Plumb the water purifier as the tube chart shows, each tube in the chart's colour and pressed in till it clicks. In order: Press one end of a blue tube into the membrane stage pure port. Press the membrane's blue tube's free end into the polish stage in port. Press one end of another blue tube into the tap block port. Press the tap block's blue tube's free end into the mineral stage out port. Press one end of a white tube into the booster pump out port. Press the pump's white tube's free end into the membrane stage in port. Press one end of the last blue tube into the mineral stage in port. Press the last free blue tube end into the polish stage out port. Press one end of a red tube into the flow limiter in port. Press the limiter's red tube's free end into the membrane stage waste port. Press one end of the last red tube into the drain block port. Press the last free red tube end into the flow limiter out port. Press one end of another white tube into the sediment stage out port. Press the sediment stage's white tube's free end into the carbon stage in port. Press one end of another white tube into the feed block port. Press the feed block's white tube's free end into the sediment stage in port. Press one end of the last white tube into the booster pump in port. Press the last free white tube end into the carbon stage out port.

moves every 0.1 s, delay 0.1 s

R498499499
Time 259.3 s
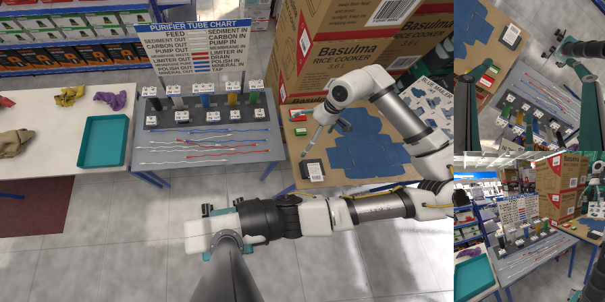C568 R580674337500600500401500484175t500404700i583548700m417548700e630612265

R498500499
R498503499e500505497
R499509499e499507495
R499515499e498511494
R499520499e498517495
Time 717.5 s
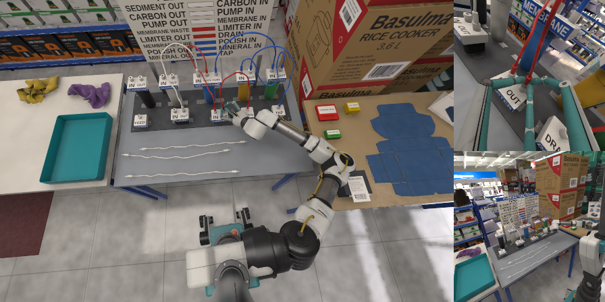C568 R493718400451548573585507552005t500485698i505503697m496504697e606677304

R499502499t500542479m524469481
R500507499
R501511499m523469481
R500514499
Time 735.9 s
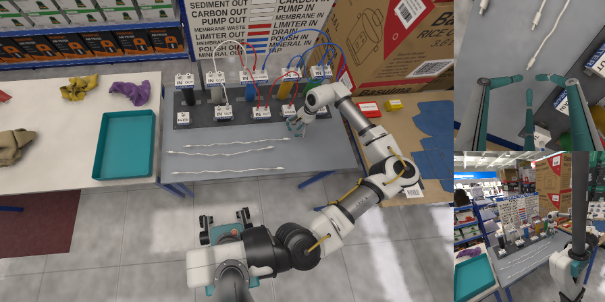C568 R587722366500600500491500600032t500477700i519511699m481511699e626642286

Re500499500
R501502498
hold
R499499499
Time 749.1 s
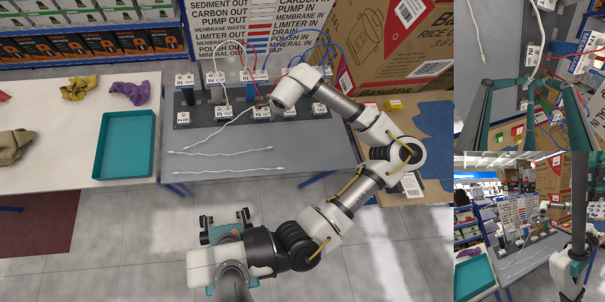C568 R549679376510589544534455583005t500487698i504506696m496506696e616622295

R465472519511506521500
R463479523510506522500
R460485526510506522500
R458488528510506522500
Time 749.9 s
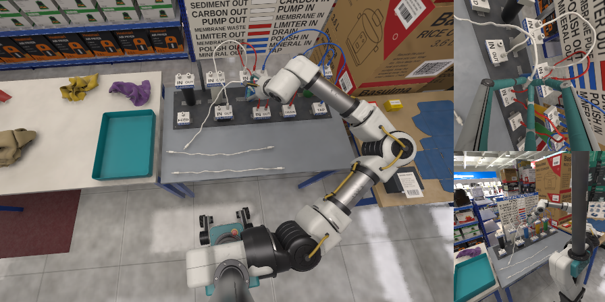C568 R522667395478574564565463566005t500487698i504506696m496506696e612624300

R484497510
hold
hold
hold
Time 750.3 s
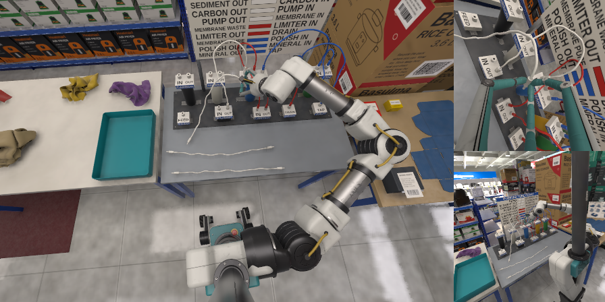C568 R516666399471569567570468563005t500487698i504506696m497506696e611626302

hold
R486498510503501507500t500529488i473480484m527480484
R473497522505502515500t500530487i471479483m529479482
R462499534506503520500
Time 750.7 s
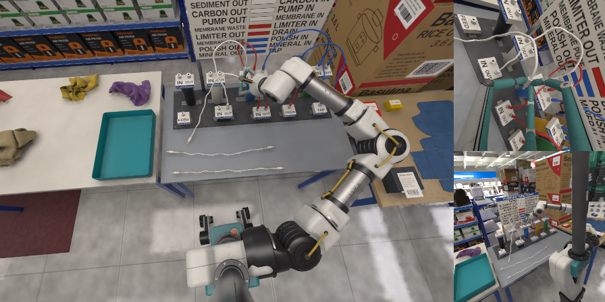C568 R514666401469566568572469562005t500487698i504506696m497506696e611626303

R459501541506503523500t500531487
R460504546507503523500i471479482e479520522
R461507549507503524500e478523522
R463509550506502523500
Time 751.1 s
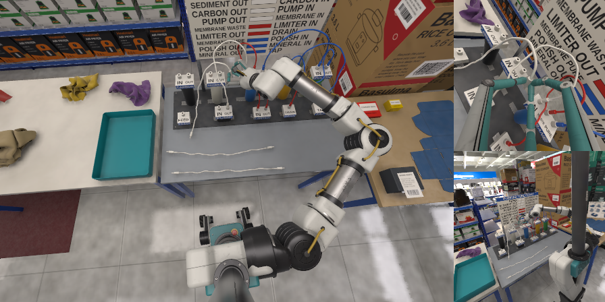C568 R500666415457552573580484558005t500488698i504507696m497507696e605631309

R466511547506501521500
R476513533504501515500
R486515518
R495511505502500504500
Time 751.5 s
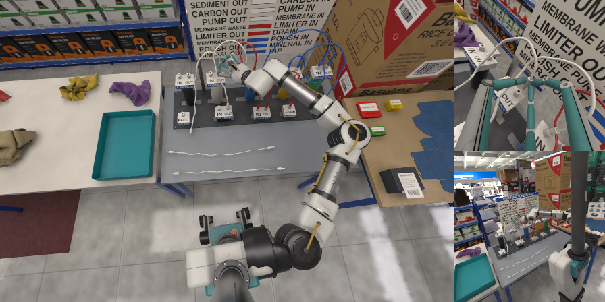C568 R490669429448539576583499556005t500488698i504507696m497507696e596638316

R498506500t500530487
hold
hold
hold
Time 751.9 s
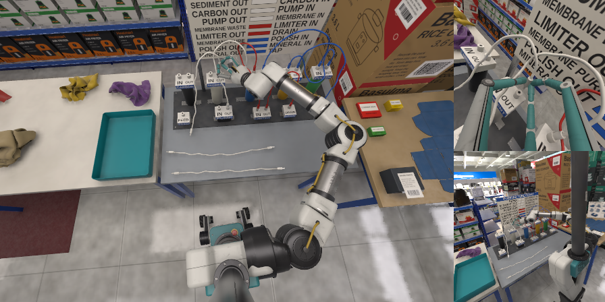C568 R489671431447536577582500557005t500488698i504507696m497507696e596641317

hold
hold
R499499497
hold
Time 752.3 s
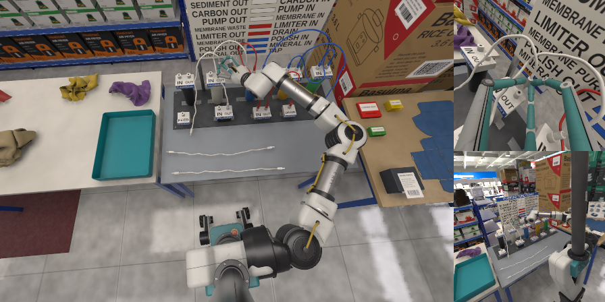C568 R489671431447536577582500557005t500488698i504507696m497507696e596641317

hold
hold
hold
R498505498499501501500
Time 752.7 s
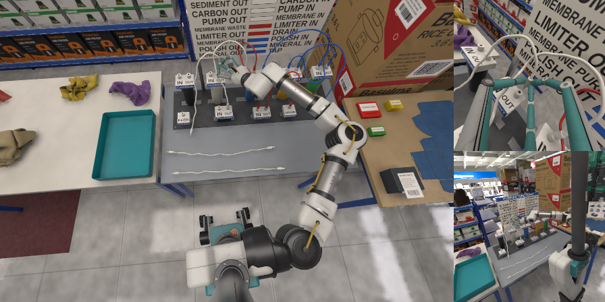C568 R489671430447536577582500557005t500488698i504507696m497507696e596641317

R498510497498502502500
R497514497
R498513497
R497510499499500501500
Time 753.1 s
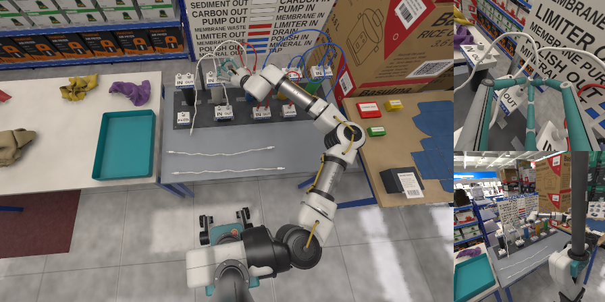C568 R489675430448537577583503555005t500488698i504507696m497507696e596643317

R497507501
R497505501
R498504499
R500503498m529478482
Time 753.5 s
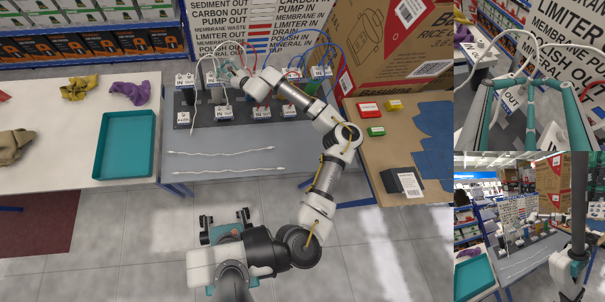C568 R489677431447537577583504555005t500488698i504507696m497507696e595644318

hold
Rt500531487
hold
hold
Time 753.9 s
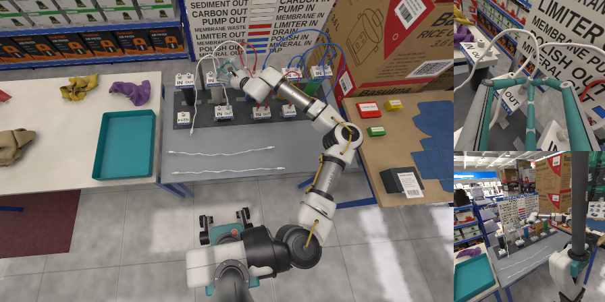C568 R489678431447537577583504555005t500488698i504506696m497507696e595645318

Rt500535483i465476477m534475477
R499502498t500536483i464475476m536475476
R500506498t500537483
R501510499m536474476
R501514499
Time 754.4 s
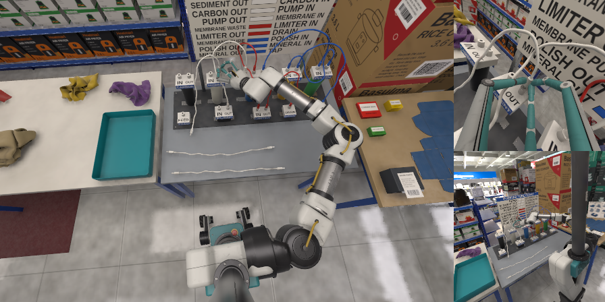C568 R489678431447536577583504555005t500488697i504507696m498507696e595645318

R501516499e500505500
R501518499i463475476e499505501
R501520499
R501519500
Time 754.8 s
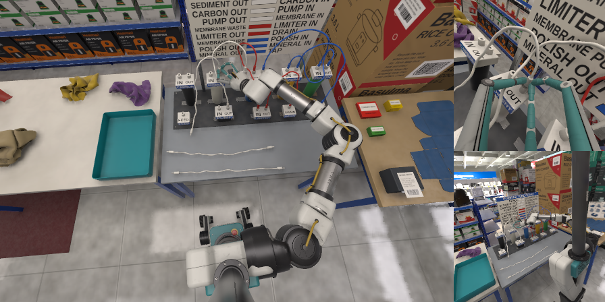C568 R489680431447535577583504556005t500488698i505506696m499507696e595646319

Ri461475475
hold
hold
R500509500
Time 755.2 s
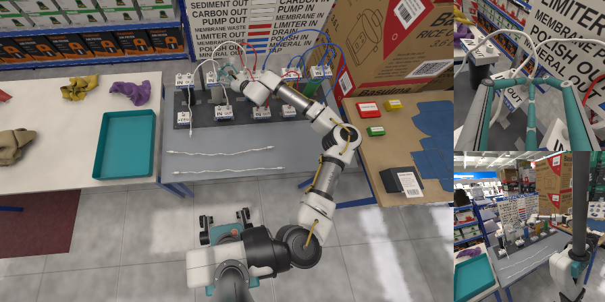C568 R489681431446535577583504556006t500488697i507506697m501506696e595647319

R500505500
R500501500
R499498500
hold
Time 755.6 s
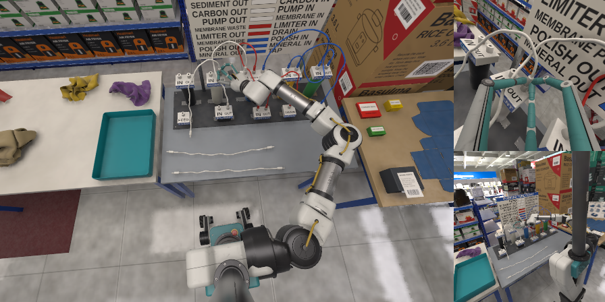C568 R489681431447536577583504556005t500488697i507506697m500506696e595646318

hold
hold
R499499498500500500500
hold
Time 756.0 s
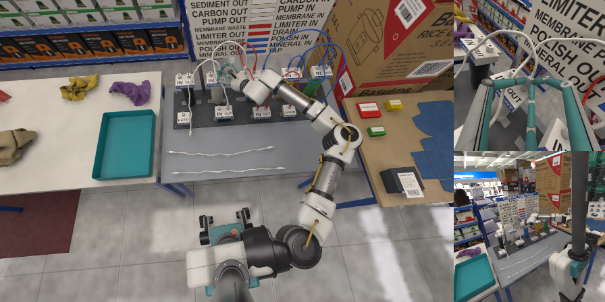C568 R489681430447537576583504555005t500488697i506506697m500507696e595646318

R499499499
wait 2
Rt500529487i469479482m526479482
Rt500510496i490491495m505491495
Rt500493501i509503502m485503502
Rt500490502i513505503m481505503
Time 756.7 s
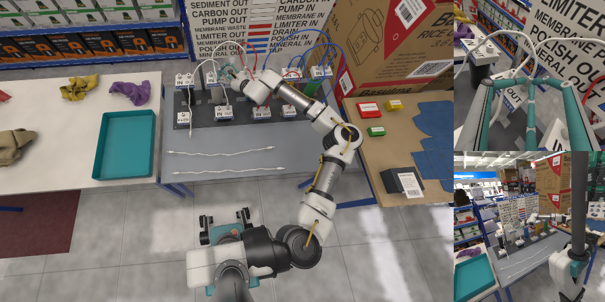C568 R489681430447537576583504556006t500487698i507506697m499506696e596646317

Rt500490502i514505503
Rm485504504
R498499498t500499500i502501500
R499498497t500501500m499500500
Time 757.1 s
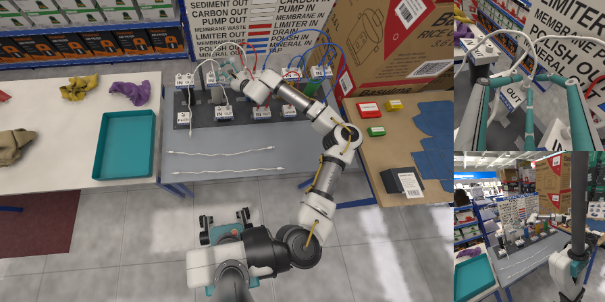C568 R489681430447537576583504555033t500476700i520511700m480512699e595646317

R505495489500500499500i499500500
R514490479m501499500
R524485464498501499500
R532483453494502499500
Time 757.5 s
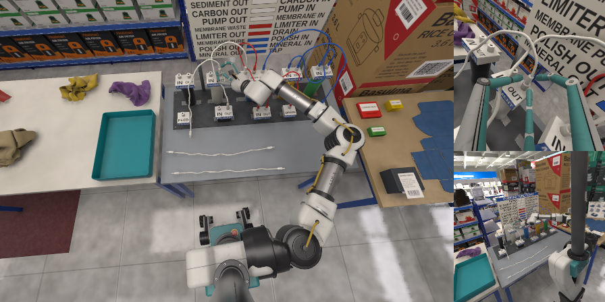C568 R491680427447537576583504556033t500477700i520511700m480512699e598645315

R535485445489503498500
R536488442485504497500e537485467
R535490441482504496500e531484469
R532492440480505496500e527485471
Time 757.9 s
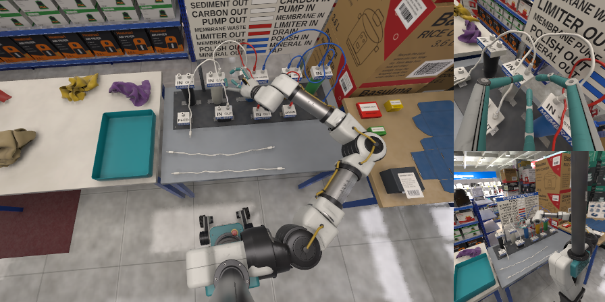C568 R502675412450545574585508552032t500477700i519511700m480511700e610642306

R518497442479506495500
R501504446478507495500
R477512455478508494500
R457518463479508494500
